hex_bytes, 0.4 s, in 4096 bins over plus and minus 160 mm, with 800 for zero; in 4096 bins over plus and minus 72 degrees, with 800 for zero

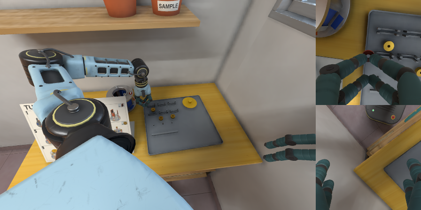R 330 305 74, 0 100 0, -85 0 53, 112, tips 19 -66 131, 19 66 131, -19 66 131, -19 -66 131. L -79 530 464, 0 100 0, 97 0 25, 2, tips 18 9 131, 19 -9 132, -19 -5 130, -19 7 130. Base. Head 49 50. Camera 1466, 0 77 64, 100 0 0

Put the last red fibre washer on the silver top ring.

800800800800800800000800800800800800800800800800800800800BE95006E58097FD736FFF800800800800800800800800800800800800800800800800800
